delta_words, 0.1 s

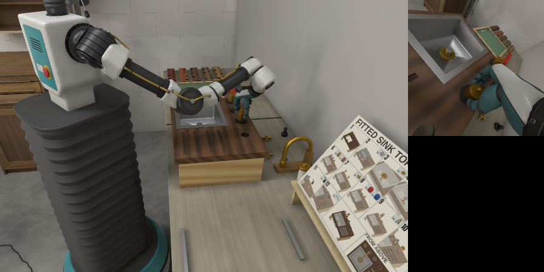R 170 598 1129, -1 100 0, -46 0 89, 36, tips 15 21 124, 23 72 126, 6 72 125, -10 40 66, -22 39 60. Base. Camera 786, 0 54 84, 100 -1 0

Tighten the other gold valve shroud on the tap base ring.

R right 0 tipaway 0 open 1t499500500i500500500m500500500r500500500l500500500 B500500500
